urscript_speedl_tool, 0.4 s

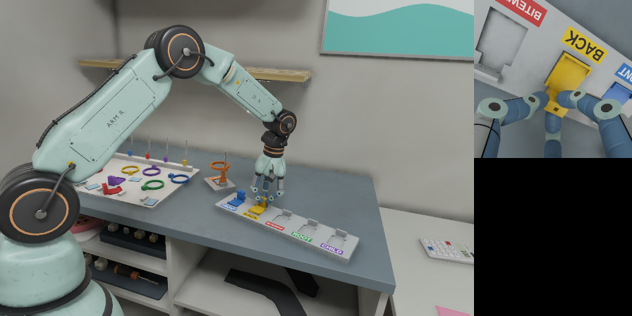R 104 437 815, -9 100 3, -82 -9 57, 12, tips 0 -14 145, 12 6 146, -12 7 146. Base. Camera 487, 1 35 94, 100 -4 0

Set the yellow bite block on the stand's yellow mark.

speedl(in_tool([0.002, 0.000, 0.009, 0.08, -0.02, 0.00]), a=5)
rq_move(255)
set_thumb([0.000, 0.000, 0.000])
set_index([0.000, 0.000, 0.000])
set_middle([0.000, 0.000, 0.000])
set_base([0.000, 0.000, 0.000])
